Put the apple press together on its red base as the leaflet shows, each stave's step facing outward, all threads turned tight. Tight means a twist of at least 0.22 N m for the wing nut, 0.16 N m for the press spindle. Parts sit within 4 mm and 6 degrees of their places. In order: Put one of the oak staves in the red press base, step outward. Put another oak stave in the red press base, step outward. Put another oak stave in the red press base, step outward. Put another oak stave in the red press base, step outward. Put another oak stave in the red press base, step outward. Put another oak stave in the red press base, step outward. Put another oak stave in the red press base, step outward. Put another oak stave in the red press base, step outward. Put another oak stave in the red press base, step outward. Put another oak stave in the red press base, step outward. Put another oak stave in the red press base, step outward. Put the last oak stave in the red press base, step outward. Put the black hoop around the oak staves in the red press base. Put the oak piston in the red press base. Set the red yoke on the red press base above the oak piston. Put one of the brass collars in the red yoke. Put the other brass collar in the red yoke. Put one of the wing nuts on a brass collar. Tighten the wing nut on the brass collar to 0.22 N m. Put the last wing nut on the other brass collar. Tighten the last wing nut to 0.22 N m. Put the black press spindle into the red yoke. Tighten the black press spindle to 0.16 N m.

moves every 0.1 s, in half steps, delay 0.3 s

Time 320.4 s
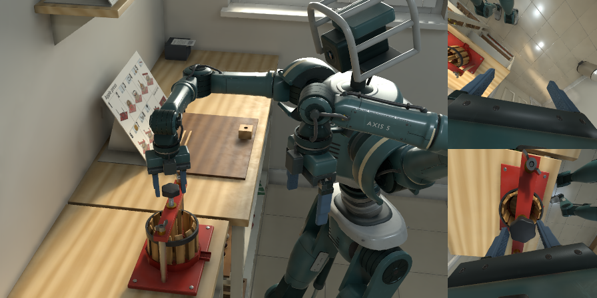C531 R470731573503600501591497542059e486682646 L545671480500600500536500407110e619631470

R500500500496380499500
R499500502496378499500
R499500502497378498500e500494500
R499500502497380498500
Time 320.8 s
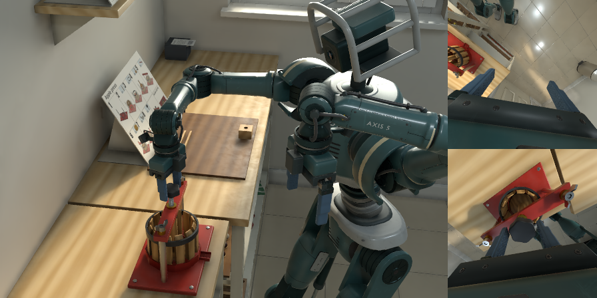C531 R470731574504600500526499597059e486683646 L545671480500600500536500407110e619631470

R500498500496380499500
R500500500496380499500
R498500499496378499500
R498500499496378499500
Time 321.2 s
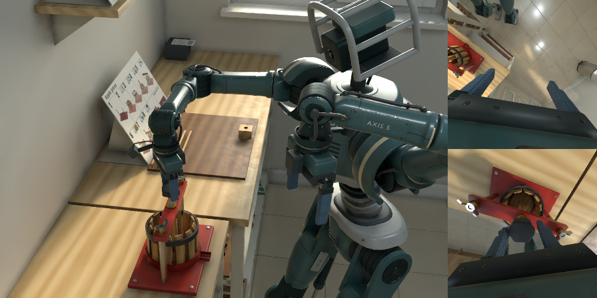C531 R470731574504600501441501581059e486682645 L545671480500600500536500407110e619630470

R498500499496380499500
R500500500497380498500
R500500500497378498500
R498500499494378498500
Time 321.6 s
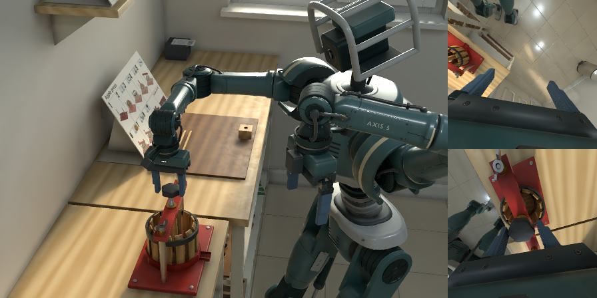C531 R469731574503600502400503505059e486682645 L545671480500600500536500407110e619630470

R498500499494378498500
R500500500496380499500
R501500498496380499500e500494500
R501500498497378498500
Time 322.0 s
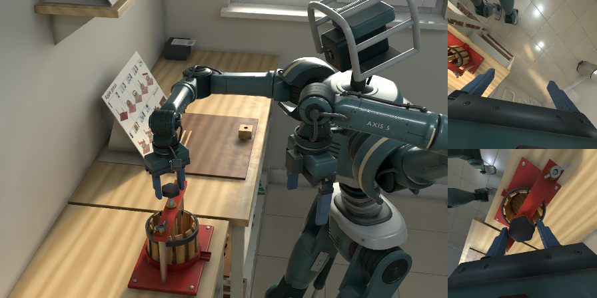C531 R469731574503600501433503426059e486683645 L545671480500600500536500407110e619630470

R500500500497378498500
R501502498496380499500
R501500498496380499500
R500500500496378499500
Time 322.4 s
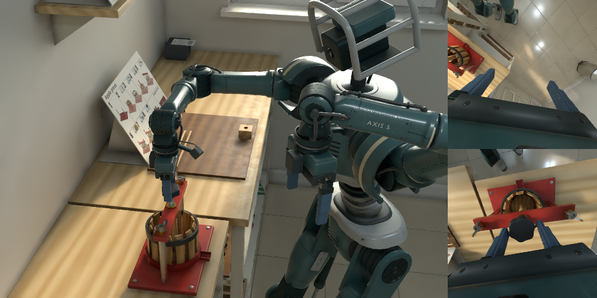C531 R469731573503600501515501401059e486682645 L545671480500600500536500407110e619630469

R500500500497404500500
R500500500498452499500
hold
R500500500500500500500
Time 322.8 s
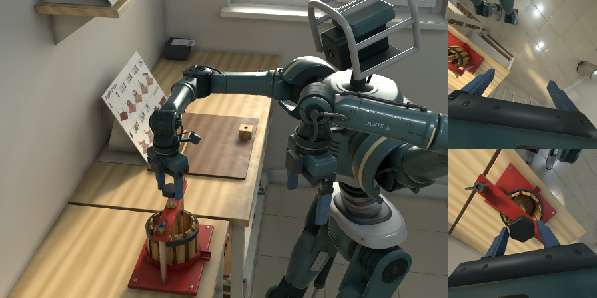C531 R469731573503600501585498448059e486682645 L545671480500600500536500407110e619630469

hold
hold
R500500500500500500460
R500500500500500500460
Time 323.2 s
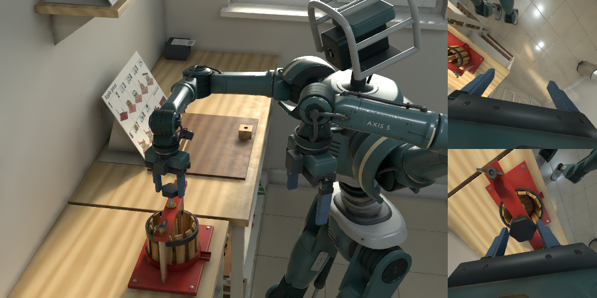C531 R470731573503600501591498458059e486682645 L545671480500600500536500407110e619630469

R500500500500500500460
R500500500500502500490
R500500500500510500490
R499500502502550501490
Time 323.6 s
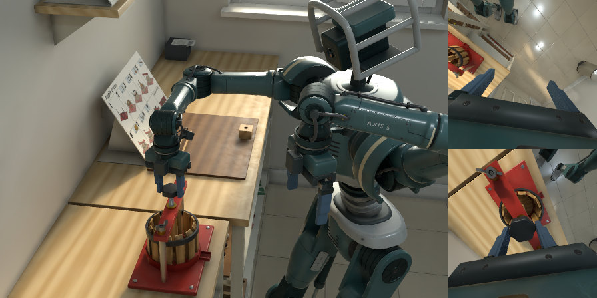C531 R470731573503600501591498458051e486682645 L545671480500600500536500407110e619630469

R499500502504592501500
R499500502504616501500
R499500502506620502500
R499500502506620502500e498490496
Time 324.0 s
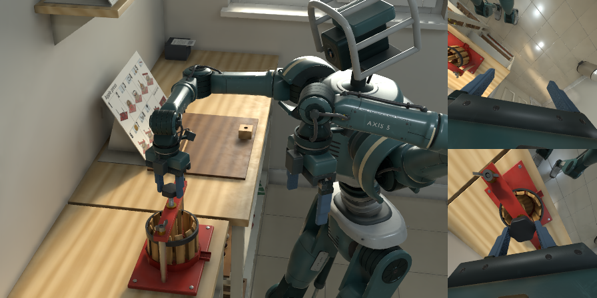C531 R470731573503600500578498437050e486683645 L545671480500600500536500407110e619630469

R499500502509616502500
R499500502507588500500
R500500500507558500500
R500500500506544499500
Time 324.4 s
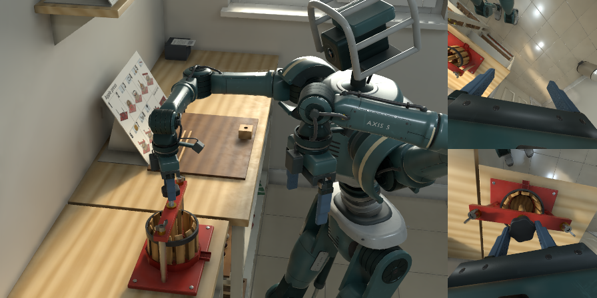C531 R469731574503600498502498400050e486682647 L545671481500600500536500407110e619631470

R500500500506542499500
R500500500504540498500
R500500500504540498500
R500500500505540496500
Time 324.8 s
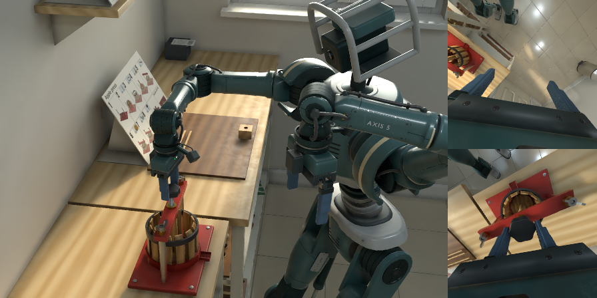C531 R469731574502600499459500409050e486682647 L545671480500600500536500407110e619631470

R500500500505540496500
R500500500505540496500
R500500500504540498500
R498500499504540498500
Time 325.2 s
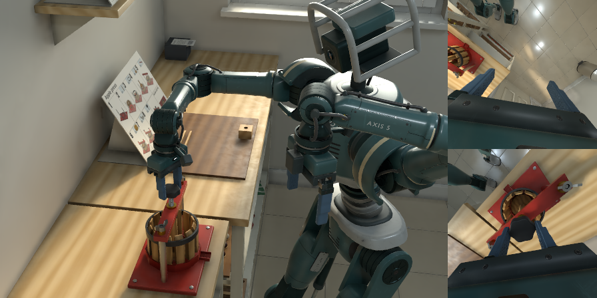C531 R470731574502600499434501425050e486682647 L545671480500600500536500407110e619631470

R498500499504544498500
R500500500504572498500
R500500500504602498500
R500500500504618498500
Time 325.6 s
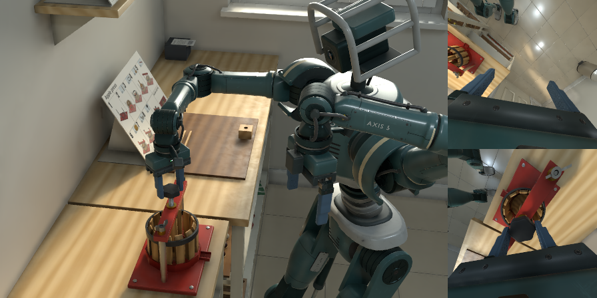C531 R470731574502600500415501447050e486682646 L545671480500600500536500407110e619631470

R500500500504622498500
R500500500504622498500
R498500499503616500500
R498500499503590500500
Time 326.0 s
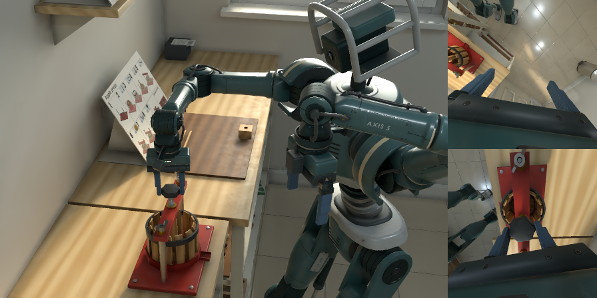C531 R470732574502600500402502518050e486683646 L545671480500600500536500407110e619631470

R498500499502560501500
R497500500502544501500
R497500500502540501500
R497500500502540501500
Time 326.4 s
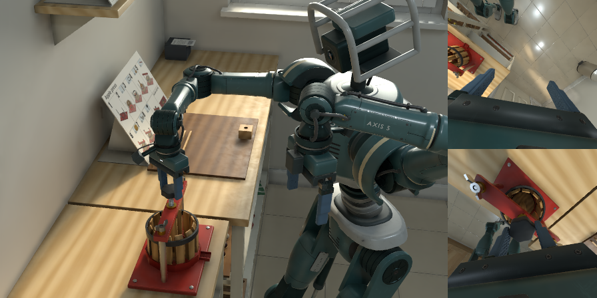C531 R470732574503600500439502579050e486683646 L545671480500600500536500407110e619631470

R497500500504546501500
R497500500504572501500
R498502499506596502500e500492497
R497502500507586500500
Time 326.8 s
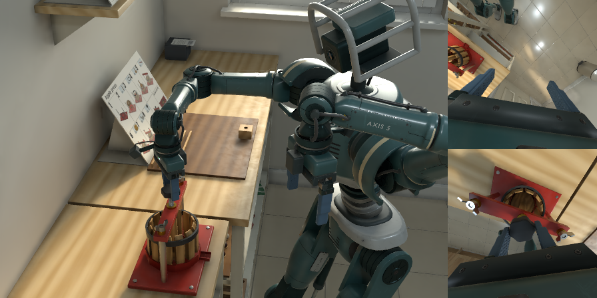C531 R470732574503600499465502594050e486683647 L545671480500600500536500407110e619631470

R497500500507560500500
R499500502507544500500
R499500502506540499500
R499500502506540499500
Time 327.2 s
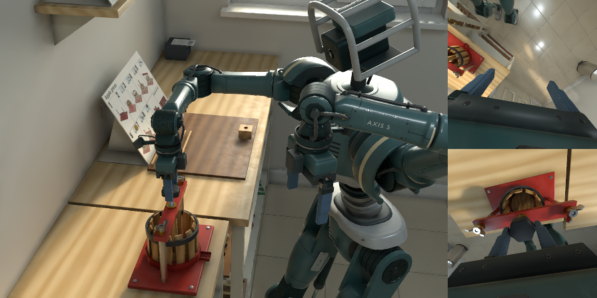C531 R470732573503600498523501597050e486683647 L545671480500600500536500407110e619630469

R499500502507546498500
R497502500507572498500
R497502500507602498500
R497502500507618498500
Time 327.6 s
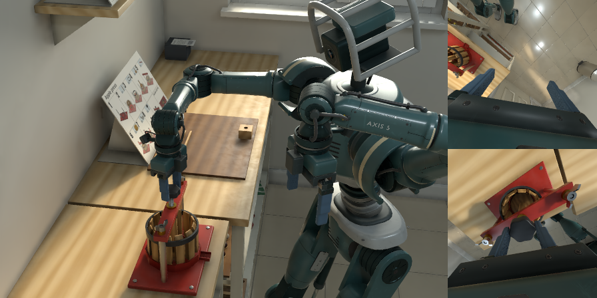C531 R470732573502600498551501586050e486683647 L545671480500600500536500407110e619630469

R497502500507612498500
R499502502505572496500
R499500502502528497510
R500500500501504496509
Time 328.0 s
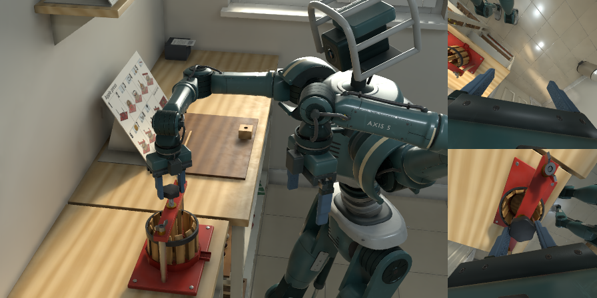C531 R470732573501600500596499530050e486683646 L545671480500600500536500407110e619630469

hold
hold
R502502501500492500500
R502502501498452499500
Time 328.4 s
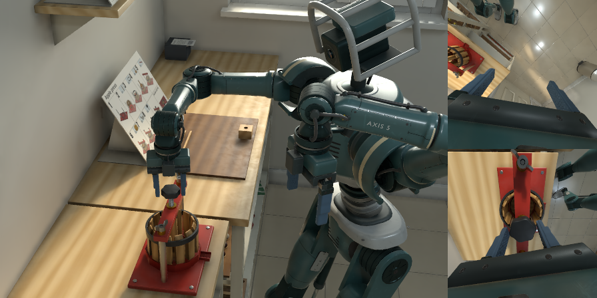C531 R470732573502600501600498508059e486683645 L545671480500600500536500407110e619630469

R502500501497406498500
R500498500496384499500
R500500500496380499500
R500500503497378500500
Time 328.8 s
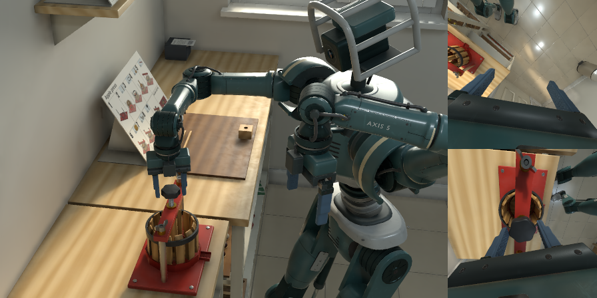C531 R470732573503600501595497532059e486683645 L545671480500600500536500407110e619630469

R500500503497378500500e501492506
R499500502496378499500
R499500502496380499500
R499500502496380499500
